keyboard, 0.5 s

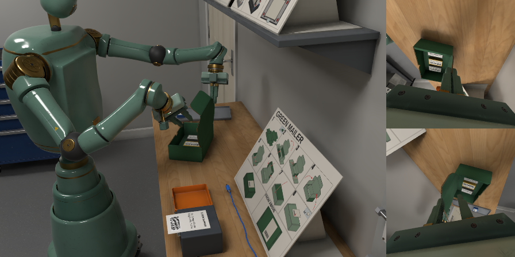R -58 532 1159, 47 72 51, -85 52 5, 33. L 58 572 1436, -11 91 -40, 97 0 -26, 2. Base. Camera 735, -2 44 90, 100 5 0

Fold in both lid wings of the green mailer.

R> d36 r3 s9 k2 e11 j28 L> x2
